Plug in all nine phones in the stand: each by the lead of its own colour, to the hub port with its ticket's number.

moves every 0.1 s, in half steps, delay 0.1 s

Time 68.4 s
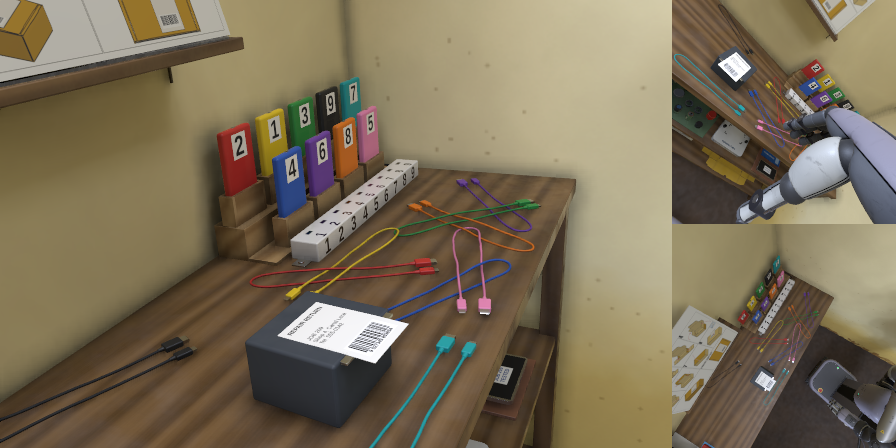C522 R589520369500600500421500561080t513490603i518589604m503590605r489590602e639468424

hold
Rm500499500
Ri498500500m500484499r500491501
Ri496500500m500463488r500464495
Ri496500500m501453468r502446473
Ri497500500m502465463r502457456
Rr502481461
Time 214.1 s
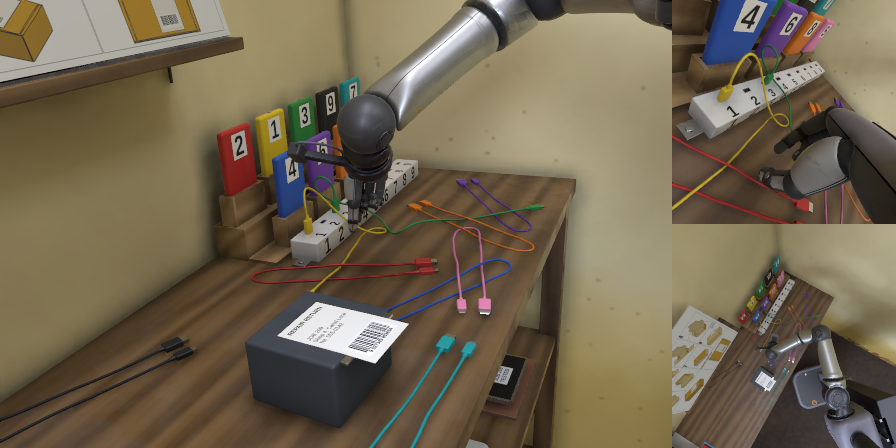C522 R501585460485599507524497597010t513523604i513556605m505536562r492534555e565509457

R531500490488488457500
R533502490490488457500
R532502494490488457500
R534504496492488456500
R534504498494488456500
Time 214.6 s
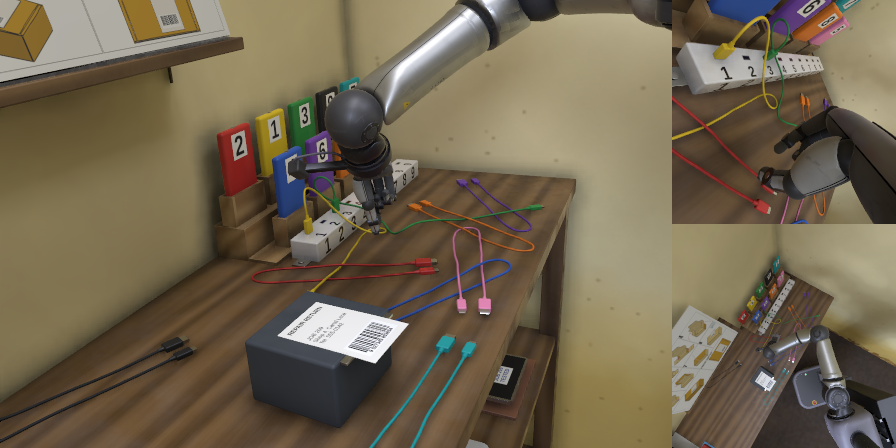C522 R509586458515599499515499599010t513523604i513556605m505536562r492534555e563509457

R534506500494488456500
R534508502494490456500
R534510504494490456500
R532514506496490456500
R530520508498488458500
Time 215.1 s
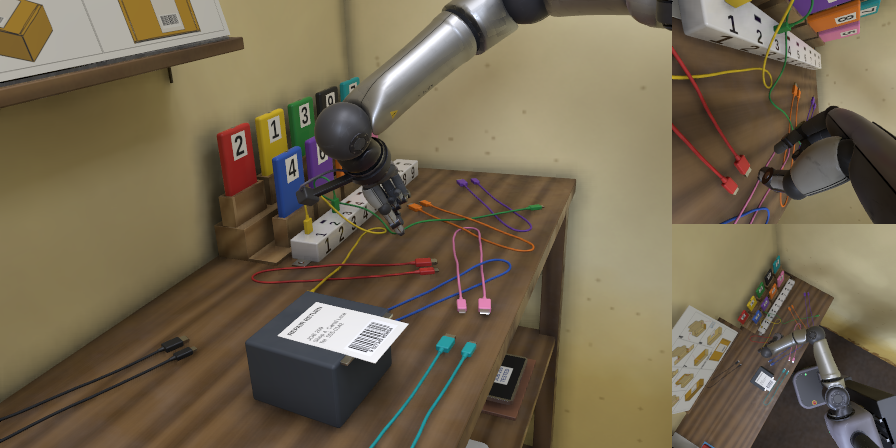C522 R517587458545589497507500600010t513523604i513556605m505536562r492534555e558509455

R526530509498488460500
R519540511500490464500
R512548507499494474500
R506552502501496486500
R504538500
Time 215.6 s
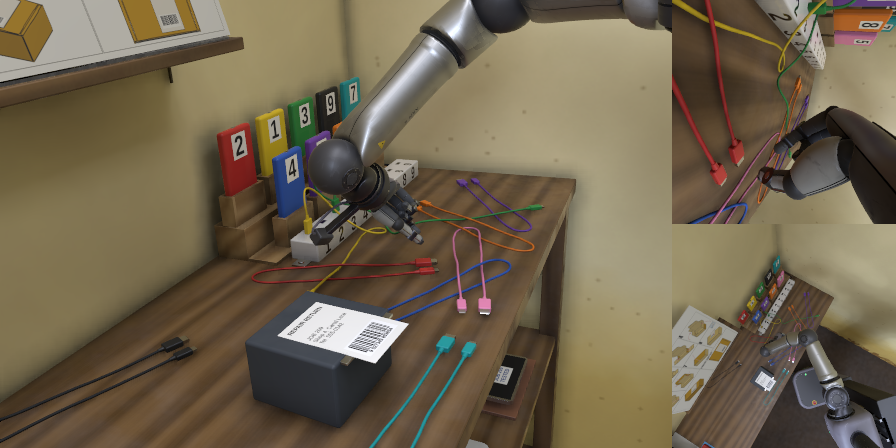C522 R522593460568574500499500600010t513523604i513556605m505536562r492534555e549511451

hold
hold
R500500498
hold
hold
R500510496500502500500
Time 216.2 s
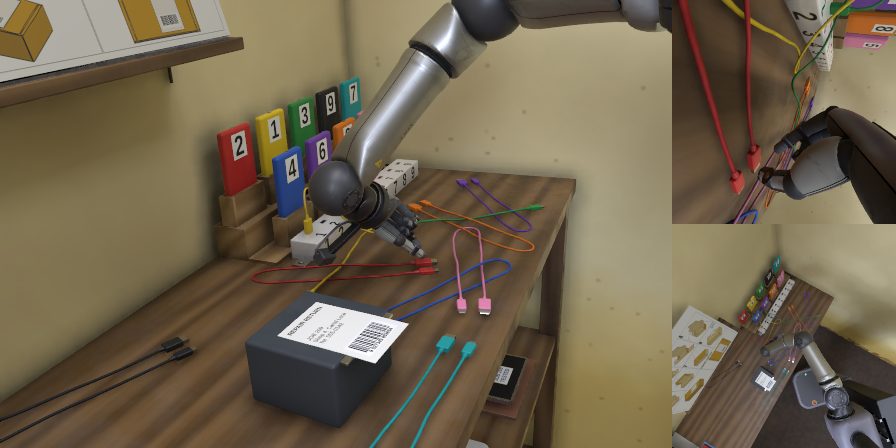C522 R523598461569572501498500600010t513523604i513556605m505536562r492534555e546513449

R498522496
R498526496
R498524498
R500516498
R502512500
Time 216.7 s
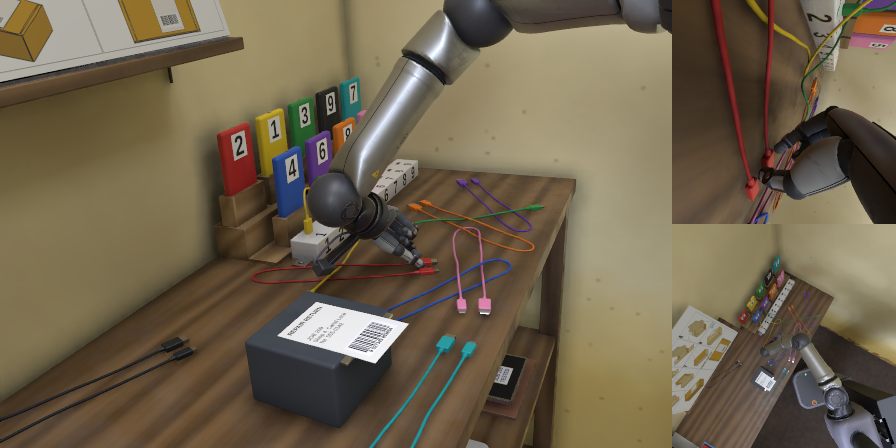C522 R522602460569572500499500600010t513523604i513556605m505536562r492534555e543514447

hold
hold
hold
Rt501504500i501495500
hold
hold
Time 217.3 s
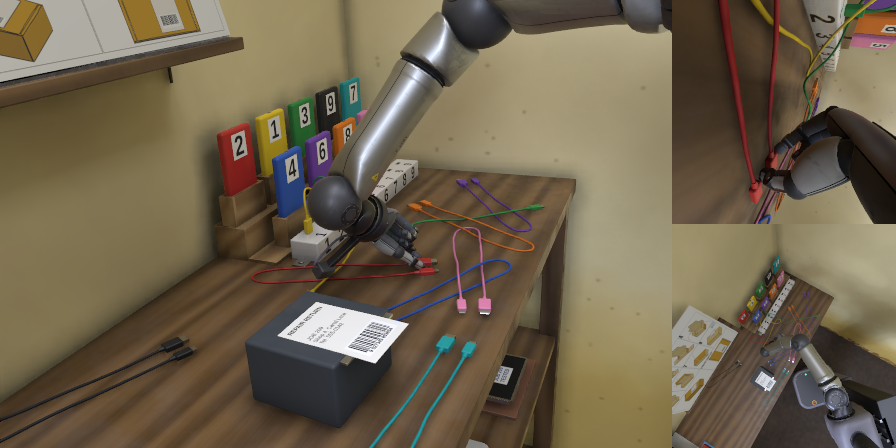C522 R522603460569572501499500600008t512524604i512555606m505536562r492534555e542515447

Rt501504500i501494500
Ri501493499
Rt500504500i501492499
Rt501503499i501493498
Rt501507497i502489496m500500498r500500498
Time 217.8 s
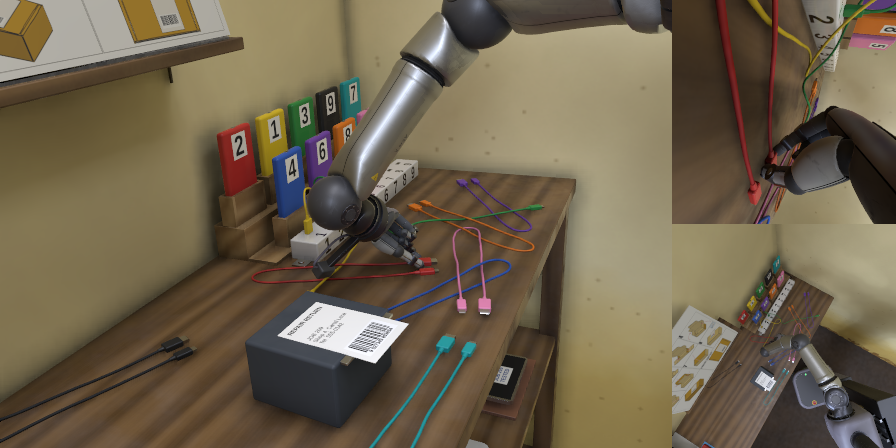C522 R522603461569572501499499600005t512527605i512553606m505536562r492534555e542515447

Rt502512496i503484495m500500497
Ri503484495r500500497
R502502494t501510497m500500497
R502496496m500500497r500500498
R502488496r500500498
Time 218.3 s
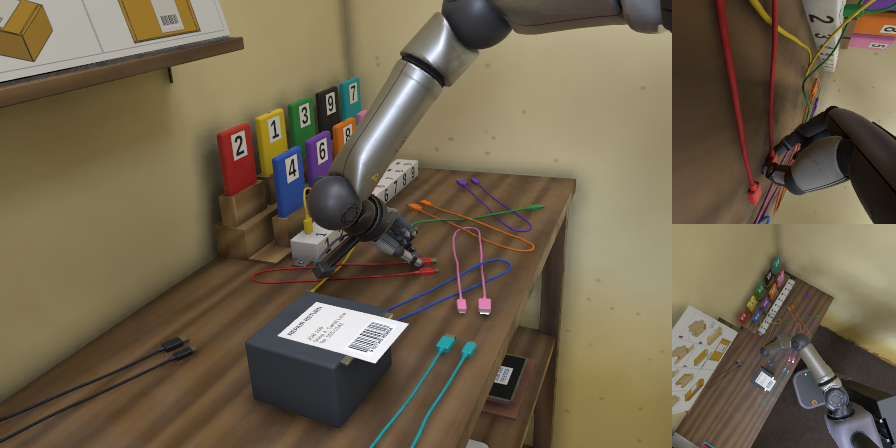C522 R522603461569572501499499600003t513529604i513553606m505537559r492534552e542515447

R502480496m500500497r500500498
R502470498t501509497i501488496r500500498
R502462498t501506498i500492497m500500497r500500498
R502464498t501505499i500494498m500501498r500501498
Rm500501499
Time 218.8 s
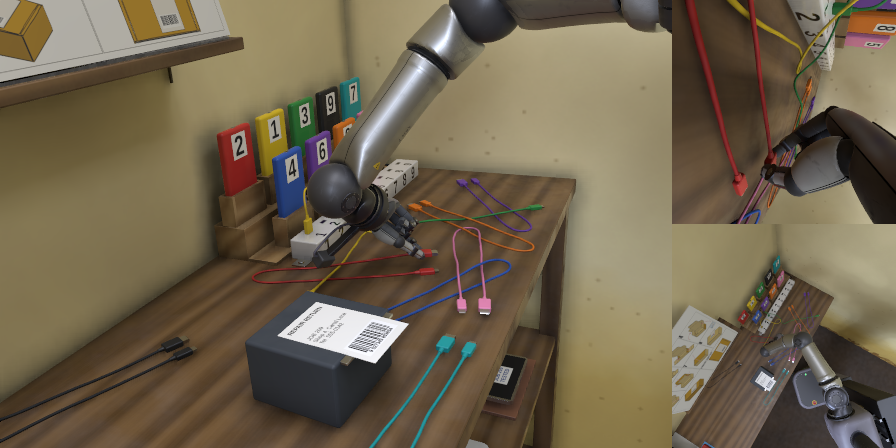C522 R522598460569572501499500600004t512527604i513551605m505537555r492534549e545513449

hold
Rt501507498m500500501
hold
hold
R498472498500502504500t501508498i501492498
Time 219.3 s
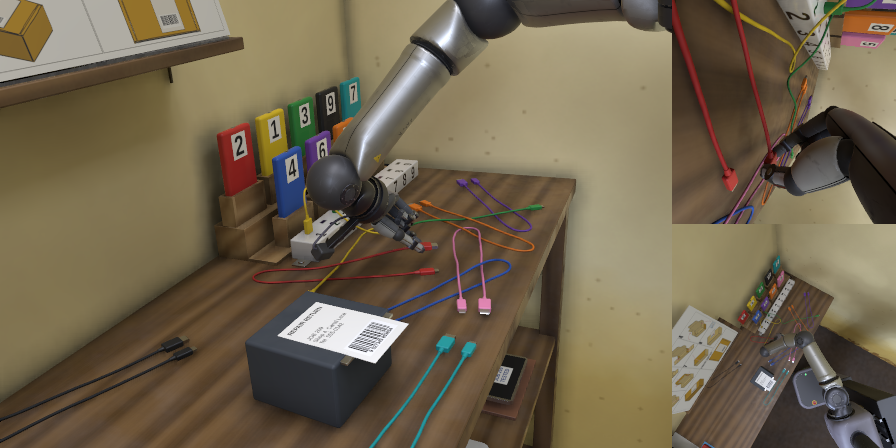C522 R522596460569572500499500600005t513527604i513551606m505537555r492535548e546512450

R496450498501504512500t501509498m500500499
R490440497501508524500r499501499
R488450499502512536500i501491497
R482464499502516542500t501510497i502489497m500500499
R478474501504516546500t501508497i502491497
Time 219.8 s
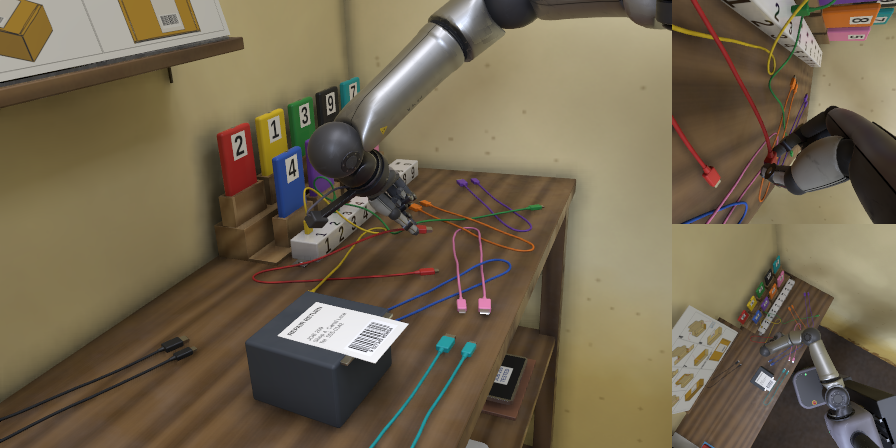C522 R520588460558581498504500600004t513527605i513551606m505537554r491536547e554510454

R474480503504516546500
R472484504506516546500i501491497
R474486507506516546500
R473488509506516546500
R473488511507516548500
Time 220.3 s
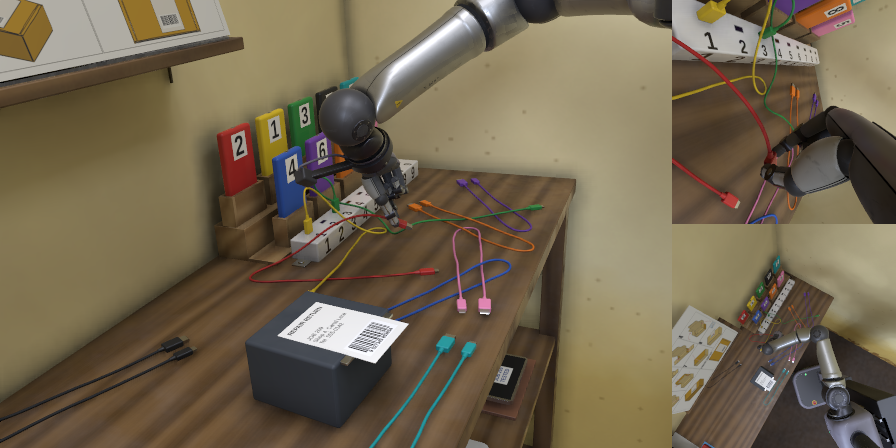C522 R514585461529596495515500599004t513527604i513551605m505537553r491536547e563509457

R471488514509516549500e532494508
R473490517509516547500
R473492519511516547500
R475492521511516547500
R477492525513516547500
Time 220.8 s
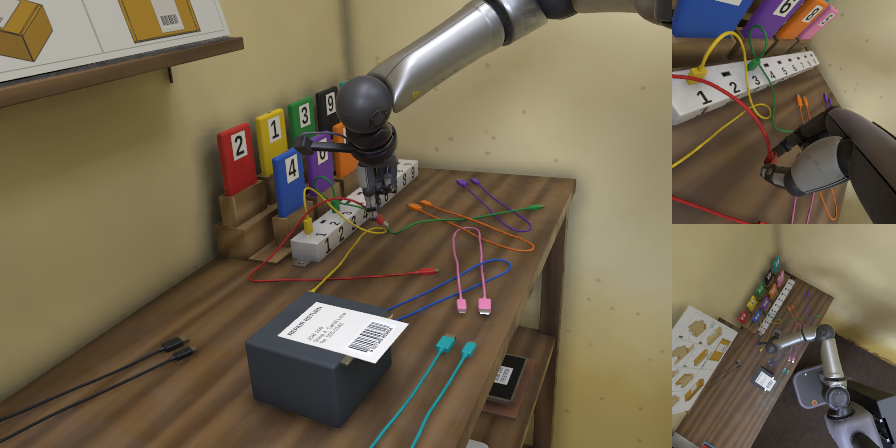C522 R507583465495600500526501596004t513527604i513551605m505537553r491536547e570509458

R479494527514514545500
R478494529514514545500
R480496529516514545500
R482498531516516545500
R484500535518516545500
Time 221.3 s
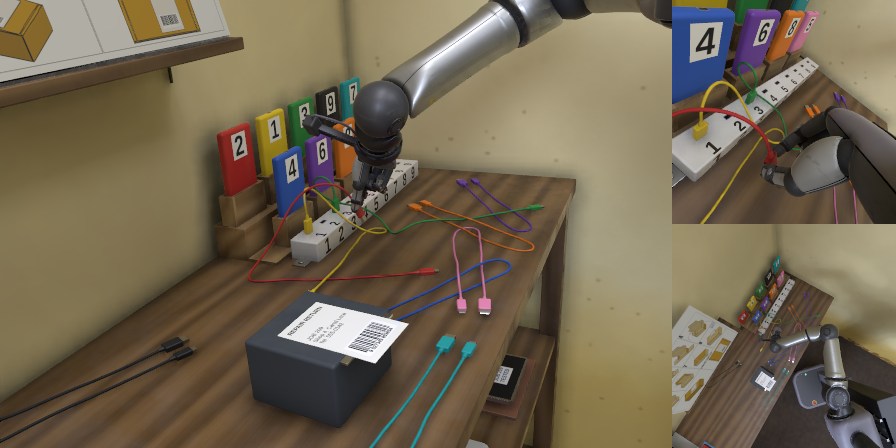C522 R502582471464593512536502593004t513527604i513551605m505537553r491536547e574509459

R486502537518516545500
R488504539520514543500
R488506541520514541500
R473514547516510533500
R459522552511508521500
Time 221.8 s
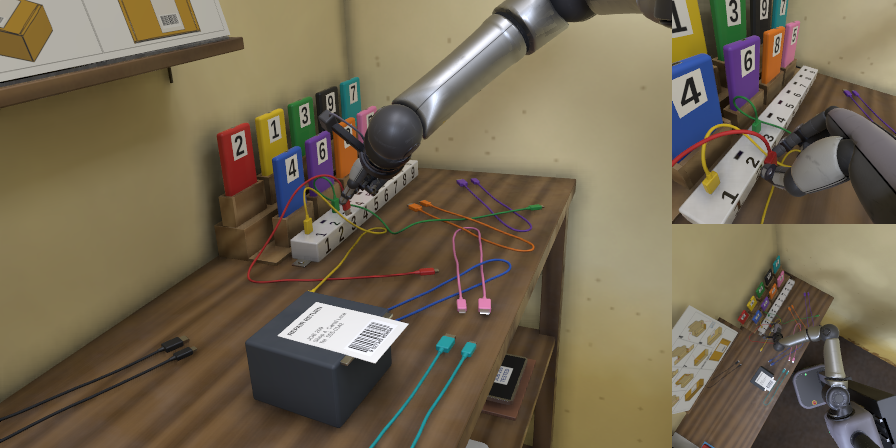C522 R498583480441576528545503589004t513527604i513551605m505537553r491536547e575510459

R451528551505504510500
R452528543t502511497i502490497
R466518528t502513496i502489496
Rt502515495i502487495
Ri502484494
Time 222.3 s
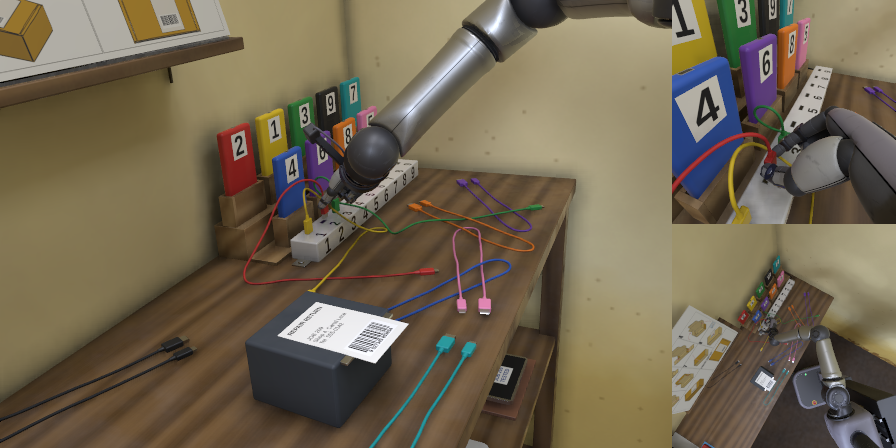C522 R489588489436570532547503588004t513527604i513551605m505537553r491536547e564511457

Rt501510497i502489496m500501499r500500499
Rt501508498i502491497
hold
R500500496502502500500
R498502494508504502500
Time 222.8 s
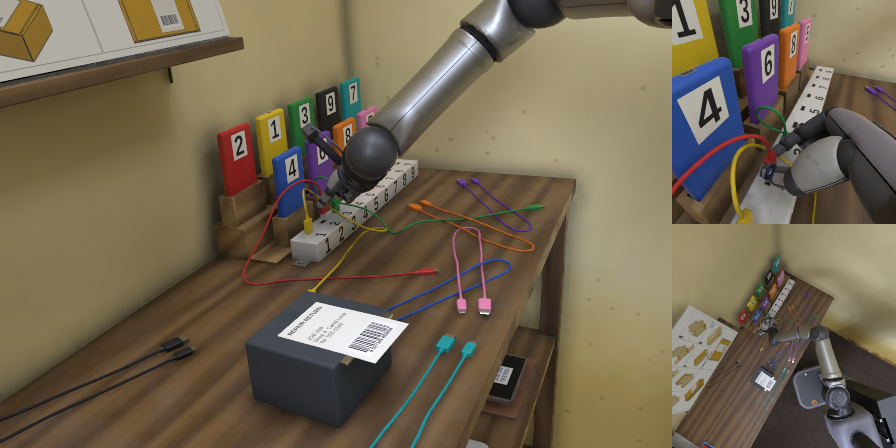C522 R489588490436570532547503588005t513527604i514551605m506538552r491536547e564511457

R498504492510504503500
R498504494
R498504496
R500504498
R500504498
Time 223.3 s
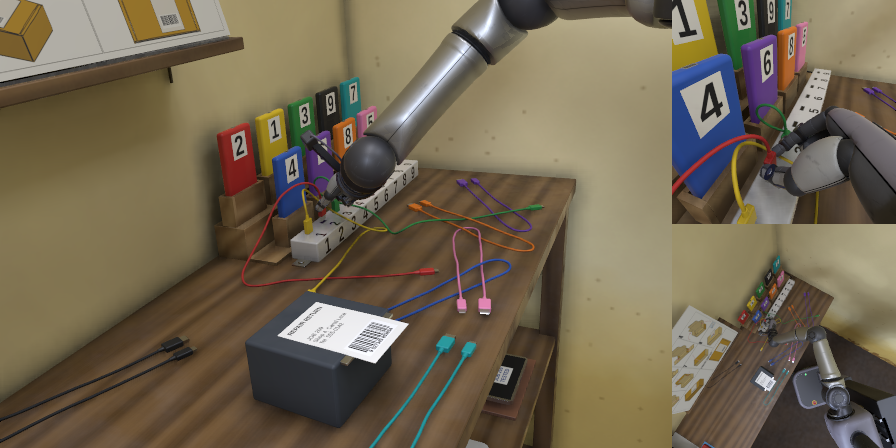C522 R488589489436568536549500587005t513527604i514551605m506538552r491536546e560511456

R500506498
R500506498
R500506498
R500506498
Rt501511497i501490497
